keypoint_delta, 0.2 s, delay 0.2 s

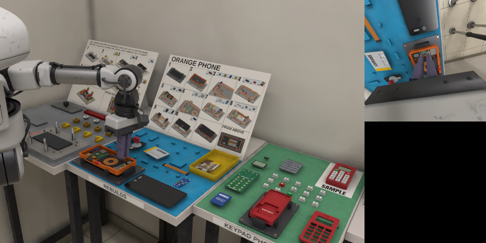R -156 480 894, -9 100 -4, -59 -8 -80, 9. Base. Camera 550, 1 39 92, 100 -3 0

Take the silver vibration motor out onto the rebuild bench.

R582507511496500495502501502 B500500500
